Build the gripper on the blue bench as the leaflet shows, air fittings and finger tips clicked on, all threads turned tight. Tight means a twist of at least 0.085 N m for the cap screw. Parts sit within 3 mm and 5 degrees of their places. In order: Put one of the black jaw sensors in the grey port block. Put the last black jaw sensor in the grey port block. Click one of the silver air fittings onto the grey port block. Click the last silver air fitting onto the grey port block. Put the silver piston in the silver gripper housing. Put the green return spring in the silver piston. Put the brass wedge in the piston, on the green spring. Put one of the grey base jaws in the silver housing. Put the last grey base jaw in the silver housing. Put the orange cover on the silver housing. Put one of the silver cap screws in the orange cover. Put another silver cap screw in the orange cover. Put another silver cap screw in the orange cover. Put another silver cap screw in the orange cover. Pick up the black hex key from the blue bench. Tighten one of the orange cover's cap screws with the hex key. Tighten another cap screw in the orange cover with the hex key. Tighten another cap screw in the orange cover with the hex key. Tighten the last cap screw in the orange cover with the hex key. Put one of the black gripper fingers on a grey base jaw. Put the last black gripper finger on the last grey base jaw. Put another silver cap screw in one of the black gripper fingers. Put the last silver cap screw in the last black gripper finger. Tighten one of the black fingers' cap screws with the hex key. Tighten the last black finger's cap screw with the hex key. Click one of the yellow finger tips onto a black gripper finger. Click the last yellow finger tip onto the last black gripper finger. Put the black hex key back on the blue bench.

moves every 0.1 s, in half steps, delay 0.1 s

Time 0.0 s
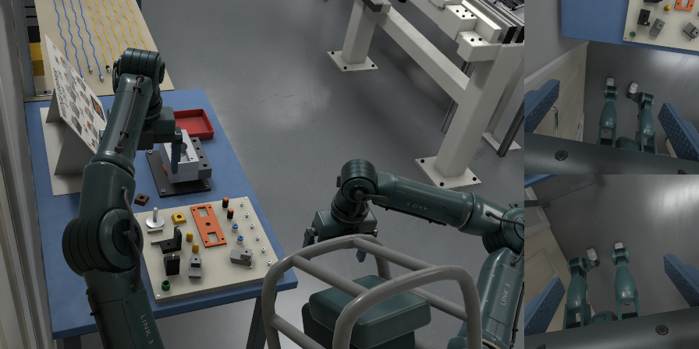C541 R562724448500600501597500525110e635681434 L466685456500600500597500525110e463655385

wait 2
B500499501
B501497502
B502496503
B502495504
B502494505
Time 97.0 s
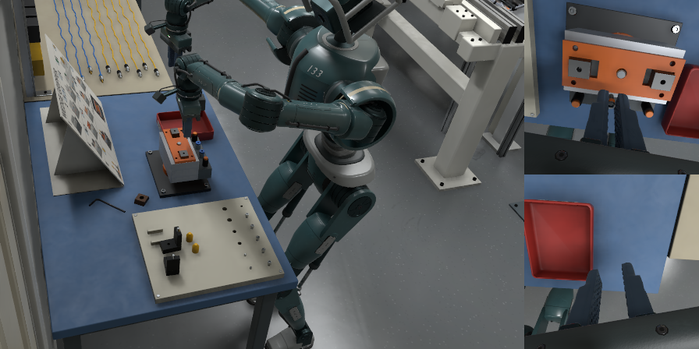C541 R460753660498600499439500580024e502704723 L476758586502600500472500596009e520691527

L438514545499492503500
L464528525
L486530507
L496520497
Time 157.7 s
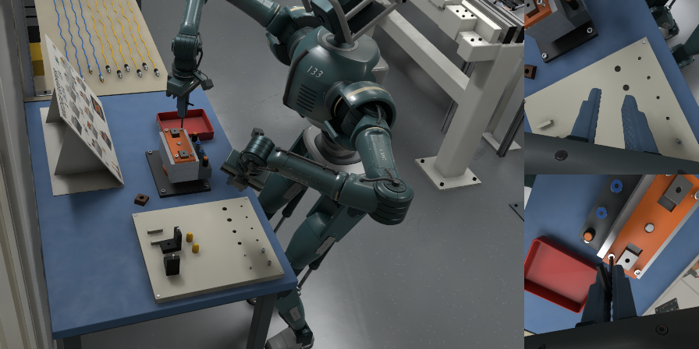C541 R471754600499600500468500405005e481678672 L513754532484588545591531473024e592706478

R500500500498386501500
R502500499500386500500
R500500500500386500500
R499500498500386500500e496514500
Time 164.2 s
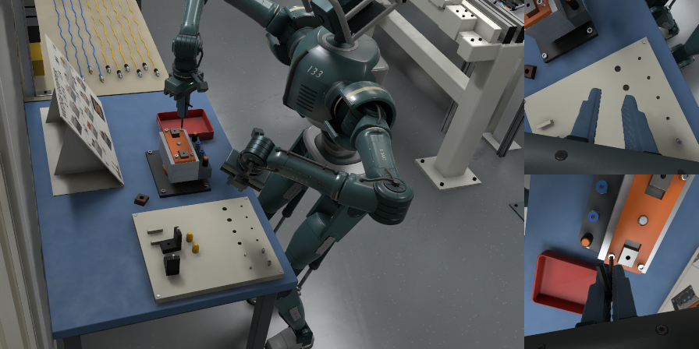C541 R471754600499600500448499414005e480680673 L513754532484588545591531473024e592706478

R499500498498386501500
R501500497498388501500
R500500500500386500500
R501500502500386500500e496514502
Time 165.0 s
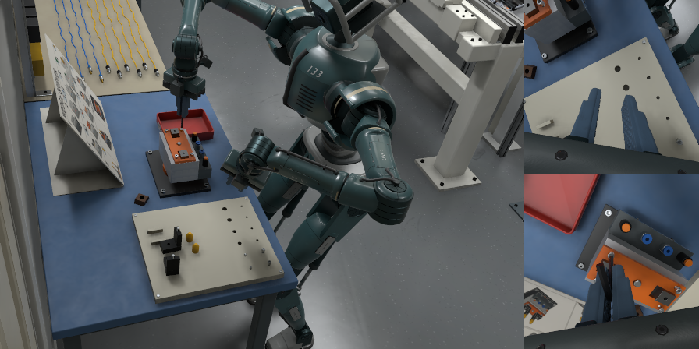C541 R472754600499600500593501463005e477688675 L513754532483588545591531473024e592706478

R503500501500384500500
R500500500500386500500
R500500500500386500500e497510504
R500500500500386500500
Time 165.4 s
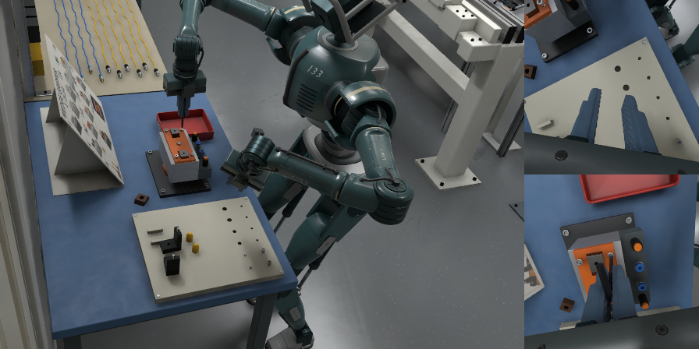C541 R472754600499600500588501548005e476691675 L513754532483588545591531473024e592706478

R500500500500386500500
R500502500500386500500e498510501
R500500500500386500500
R500500500500386500500
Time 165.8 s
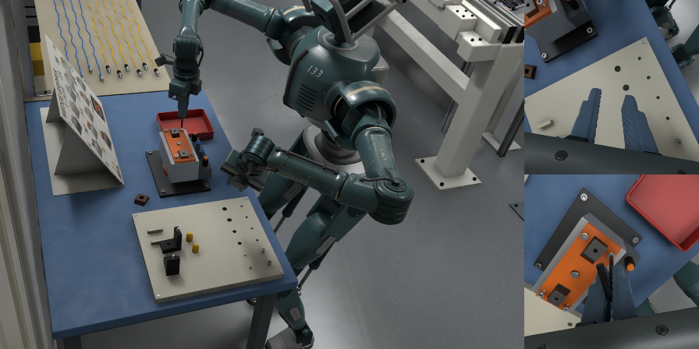C541 R472754600499600500520500598005e476694675 L513754532484588545591531473024e592706478

R498500501500386500500
R498500501500386500500e499506503
R500500500500394500500
R500500500500436500500
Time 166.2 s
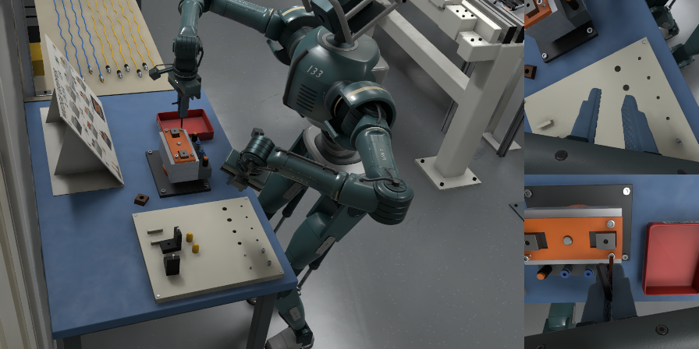C541 R472754600499600500438500578005e475696676 L513754532484588545591531473024e592706478

R500500500500478500500
R500500500500496500500
hold
hold
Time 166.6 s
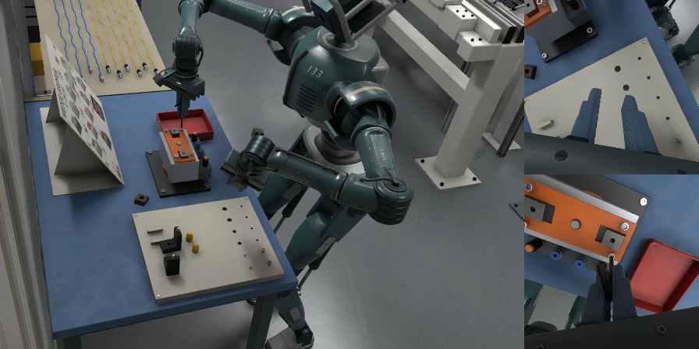C541 R472754600499600499418500557005e475697676 L513754532483588545591531473024e592706478

R500504500
R500508500
R500512500
R500512500500508500500
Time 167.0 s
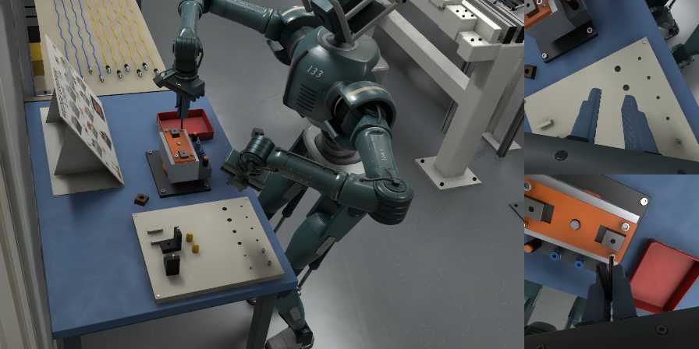C541 R472755600499600500418499557005e475697676 L513754532484588545591531473024e592706478

R500508500500546500500
R500508500500588500500
R500504500500606500500e502490499
R500504500500610500500
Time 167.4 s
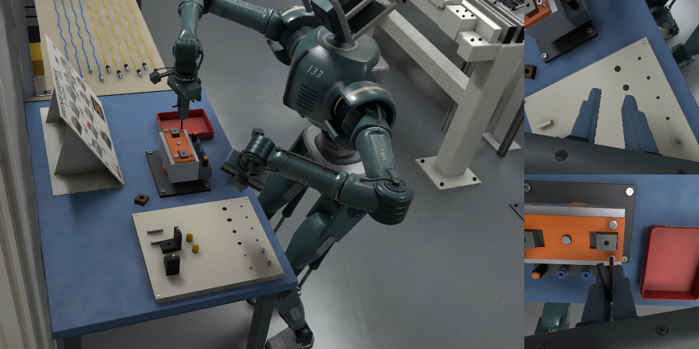C541 R472756600499600500450500587005e475698676 L513754532483588545591531473024e592706478

R500504500500612500500
R500504500500610500500
R500504500500612500500e503486501
R500504500500612500500
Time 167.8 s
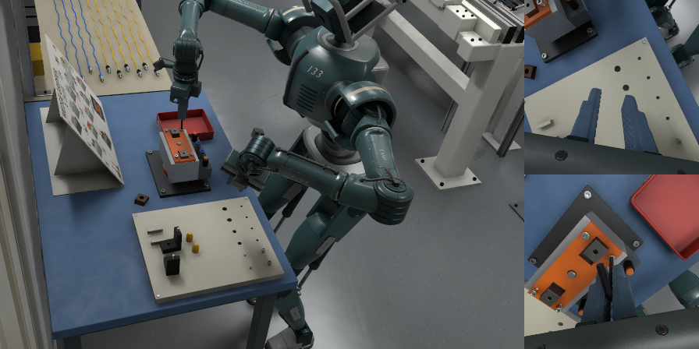C541 R472756600499600500532501595005e476696676 L514754532484588545591531473024e592706478

R500504500500610500500
R500504500499610498500
R500504500499610498500e503486496
R501504497500612500500
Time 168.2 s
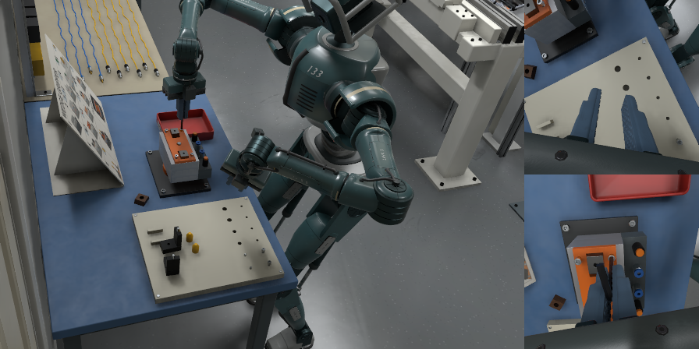C541 R472756600499600499592501540005e476693675 L513754532483588545591531473024e592706478

R501504497502610499500
R500504500499610498500
R500504500499612498500
R500504500500612500500e504484495
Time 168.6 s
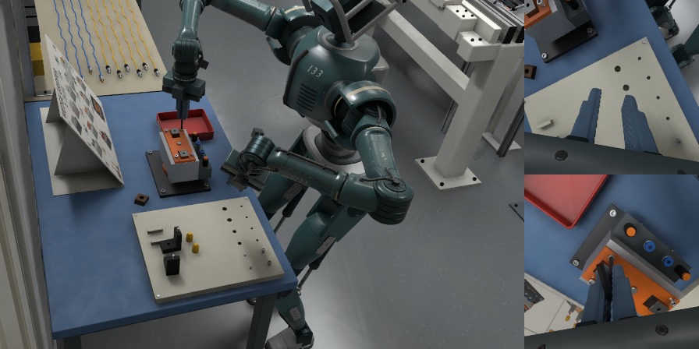C541 R472756600499600499591501458005e477690675 L513754532484588545591531473024e592706478

R500504500500610500500
R500504500500610500500
R500504500500610500500
R500504500500612500500e505482497
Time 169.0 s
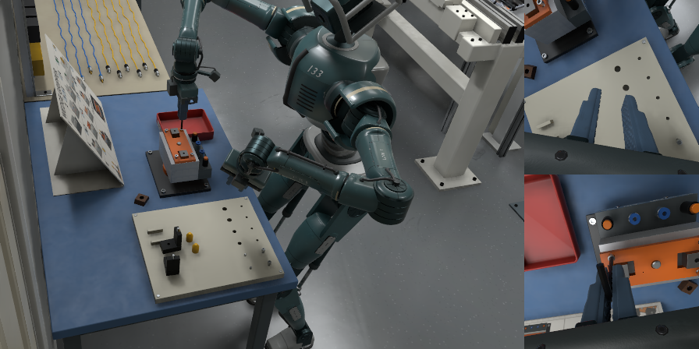C541 R471756600499600500530500405005e478687674 L514754532483588545591531473024e592706478

R500504500499612498500
R500504500499610498500
R500504500500610500500
R502504499502604499500e507480492
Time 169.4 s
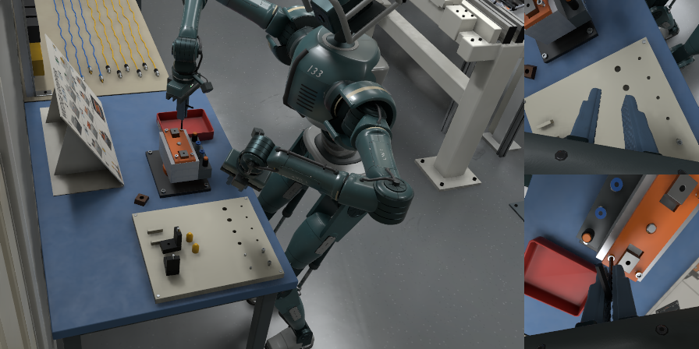C541 R471756600499600499448499414005e479684674 L513754532483588545591531473024e592706478

R502504499502564499500
R500504500500524500500
R500504500500506500500
hold
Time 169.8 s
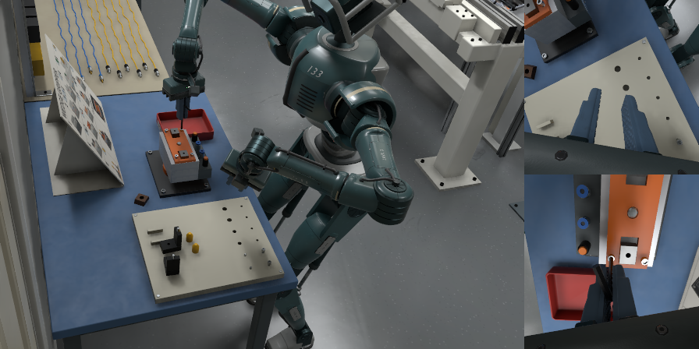C541 R471756600498600499420498440005e480681673 L513754532483588545591531473024e592706478

R500504500502500499500
R500502500502488499500
R502496499500476500500
R502480499500480500500
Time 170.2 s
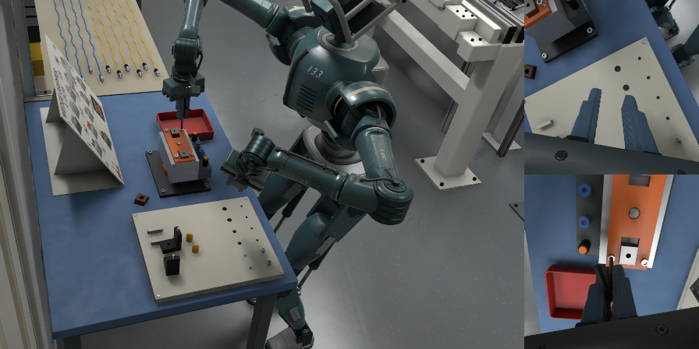C541 R471756600499600500424499435005e480681673 L513754532483588545591531473024e592706478

R501464497500480500500
R504468491500452500500
R505482484500418500500
R505490479500400500500
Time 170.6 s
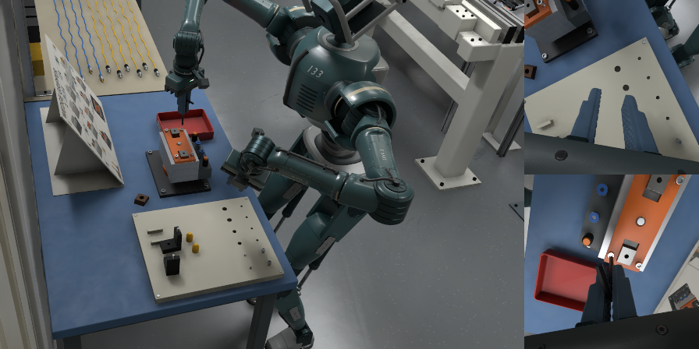C541 R472750599499600499447499415005e480680673 L514754532483588545591531473024e592706478

R508494480500392500500e494510483
R510496479500388500500
R507498478500388500500
R507500478498390501500
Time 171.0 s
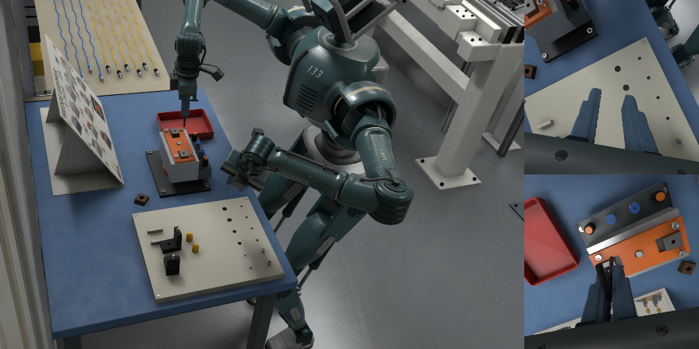C541 R474749594499600500526500403005e478683669 L513754532483588545591531473024e592706478

R507500478498390501500
R508498480500390500500e494512480
R508498480500390500500e496510479
R509500478500388500500e496512479
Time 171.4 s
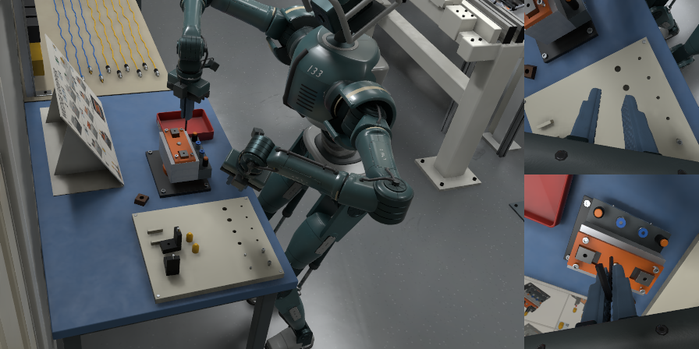C541 R475749590499600500589501455005e477687666 L513754532484588545591531473024e592706478

R507502478500388500500e496514479
R507500478500390500500
R508500480500388500500
R508500480498390501500
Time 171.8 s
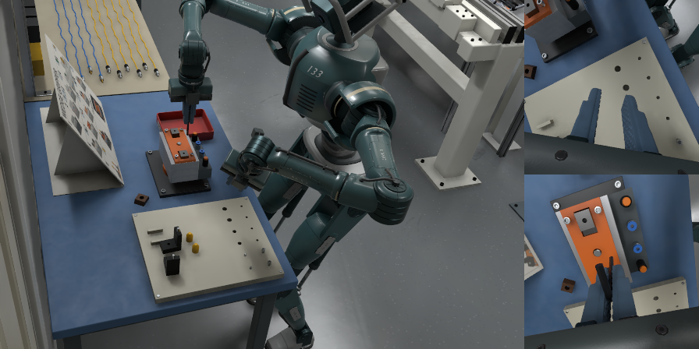C541 R477749585499600500593501538005e476690661 L513754532484588545591531473024e592706478

R508500480498390501500
R507500478500388500500
R509502478500388500500e500508478
R509502478500388500500
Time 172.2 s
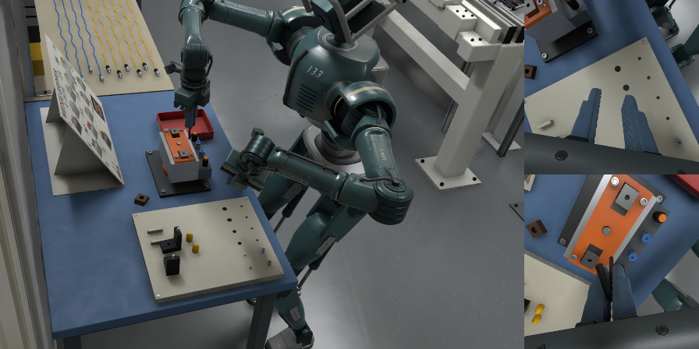C541 R479749580499600499533501594005e475694657 L513754532483588545591531473024e592706478

R510502479500388500500
R508504480500390500500
R505504479500392500500
R508506480500396500500
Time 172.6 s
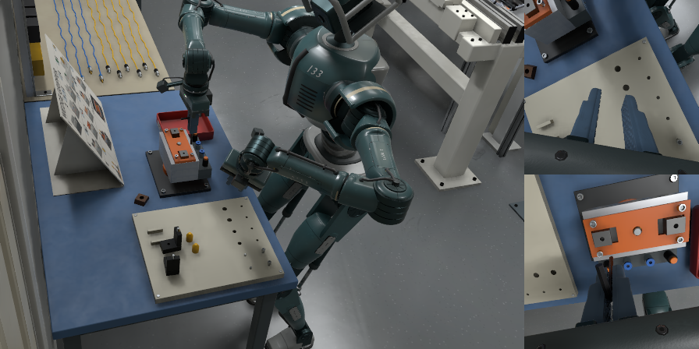C541 R481750576499600499451500587005e475697652 L513754532484588545591531473024e592706478

R507508483499408503500e502506486
R504514487498434501500e501508488
R501518493500464500500e500508496
R501512497500484500500
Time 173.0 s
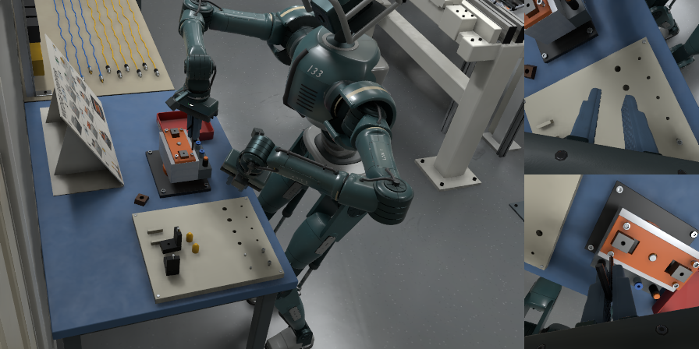C541 R482752572499600499411500545005e475699648 L513754532483588545591531473024e592706478

hold
hold
hold
R500506500
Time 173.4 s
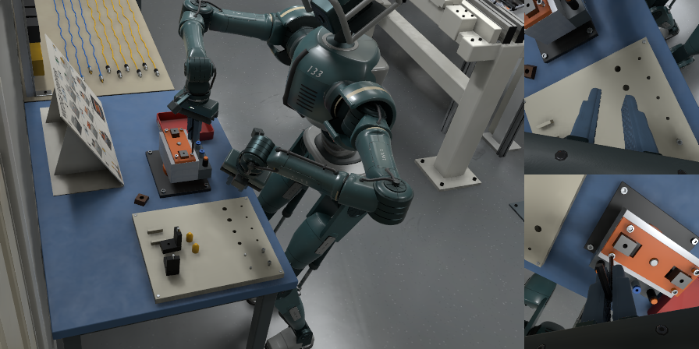C541 R482753572499600499409499541005e475699647 L513754532484588545591531473024e592706478

R500510500
R500512500
R500512500500508500500
R500510500500546500500
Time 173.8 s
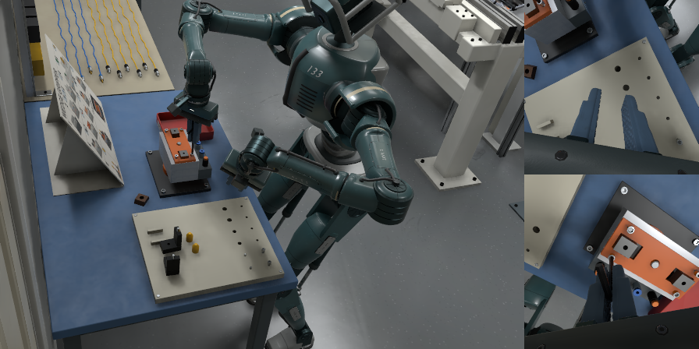C541 R482755572499600499409499542005e475700647 L513754532483588545591531473024e592706478

R500504500500586500500
R500504500499606498500
R500504500499610498500
R500504500502612499500
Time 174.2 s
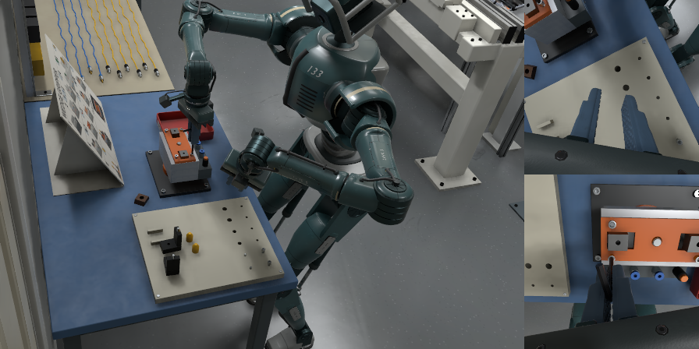C541 R482756572499600499452500588005e475700648 L513754532483588545591531473024e592706478

R502504499502612499500
R502504499500612500500
R502504499499610498500
R502504499499610498500e503484501
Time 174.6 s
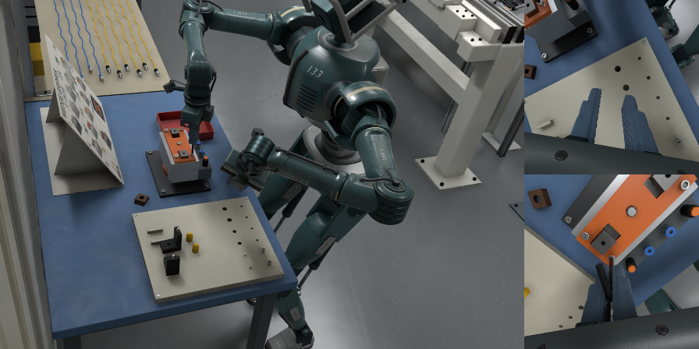C541 R482756572498600499534501594005e476698647 L513754532484588545591531473024e592706478

R502504499499610498500
R502506499500610500500
R502506499502612499500
R502506499501612497500
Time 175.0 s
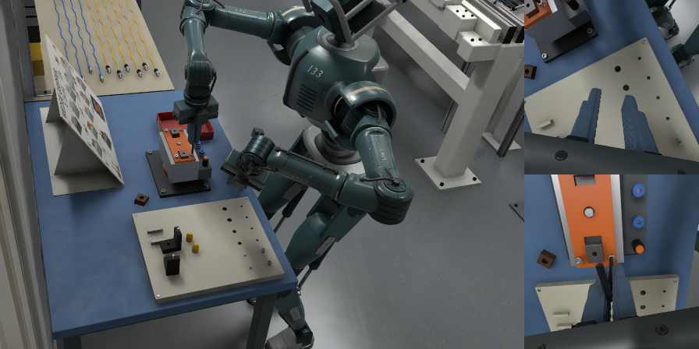C541 R482756572498600499592502538005e476695647 L513754532483588545591531473024e592706478

R502506499499610498500
R502506499499610498500
R502506499499610498500
R502506499502610499500
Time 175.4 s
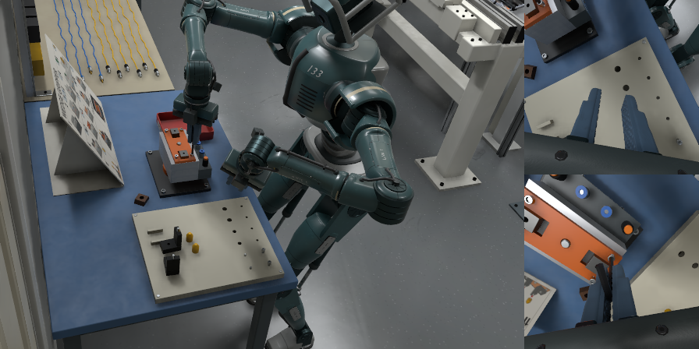C541 R482756572499600499590501457005e477693647 L513754532483588545591531473024e592706478

R502506499502612499500
R502506499499610498500
R502506499499610498500e506480499
R502506499499612498500
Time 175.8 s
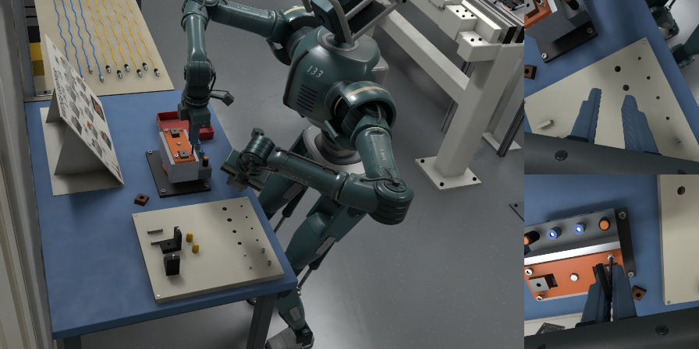C541 R482756572499600499529500404005e478690647 L513754532483588545591531473024e592706478

R502506499502610499500
R502506499502608499500
R502506499499612498500
R503506501499610498500
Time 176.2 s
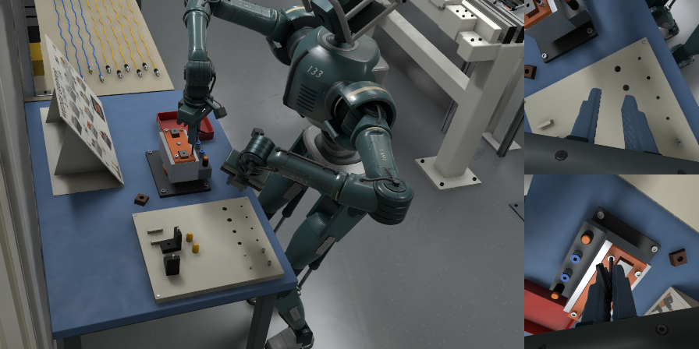C541 R482756572499600500448499414005e479685646 L513754532483588545591531473024e592706478

R503506501501604497500
R502506499501564497500
hold
R502506499500504500500
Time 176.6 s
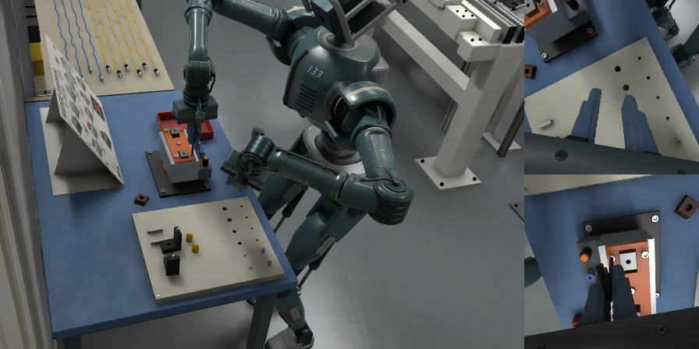C541 R482756572499600499409499458005e481682645 L514754532483588545591531473024e592706478

hold
hold
R502494499499480498500
R502486499499456498500
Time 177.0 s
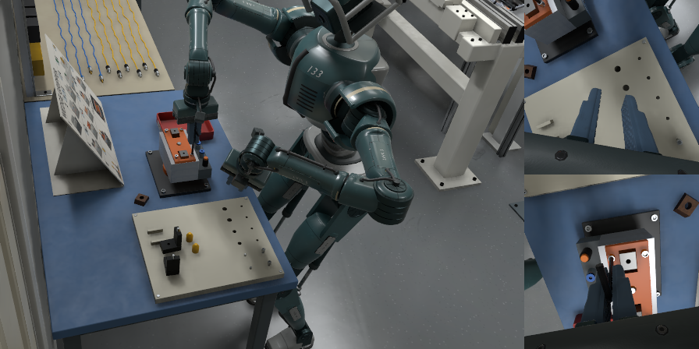C541 R482755572499600499410498457005e481682645 L513754532483588545591531473024e592706478

R502486499500426500500
R500492500500400500500
R497498499500388500500
R497502499498388501500
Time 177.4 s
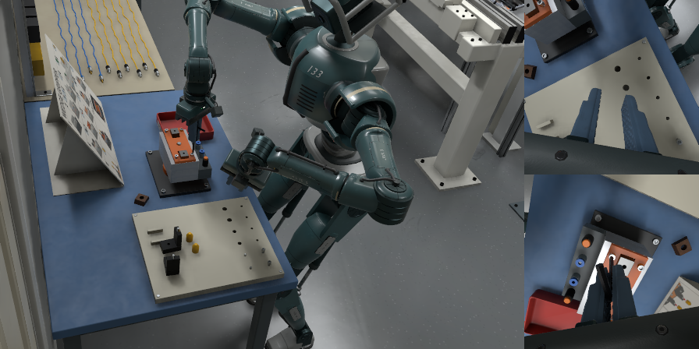C541 R482753572499600500451499413005e480684646 L513754532483588545591531473024e592706478

R500500500498386501500
R500500500500386500500e496512500
R500500500501386502500
R502500499498386501500
